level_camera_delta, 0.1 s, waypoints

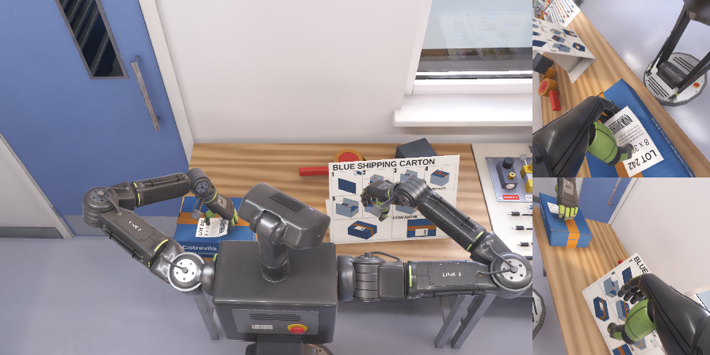R 237 1243 833, 0 100 -1, -52 1 85, 50, tips 15 14 124, 21 80 126, 4 79 126, -12 80 122, -28 82 109. L -260 1381 891, -35 94 3, -93 -35 7, 48, tips 14 -17 124, 20 -80 125, 4 -80 125, -13 -77 122, -28 -79 110. Base. Camera 2331, -5 79 62, 100 7 0

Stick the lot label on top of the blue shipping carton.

R500500500500500499500t500500500m500500500r500500500l500500499 L515498499500500500498t500500500i500502500m500503500r500500500l500500500 B500500500
